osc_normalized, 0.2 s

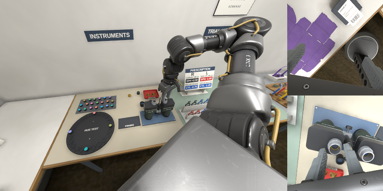R 349 -413 1048, 0 1 -100, 1 100 1, 33. L 372 529 1269, 0 0 -100, 0 -100 0, 110. Base. Head -39 44. Camera 114 -52 1463, 56 -45 -70, -63 -78 0

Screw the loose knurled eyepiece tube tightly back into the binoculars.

[-0.001, 0.001, -0.020, -0.013, -0.009, 0.706, 0.41, 0.000, 0.000, 0.000, 0.000, 0.000, 0.000, -1.00, 0.000, 0.000, 0.000, 0.000, 0.000]
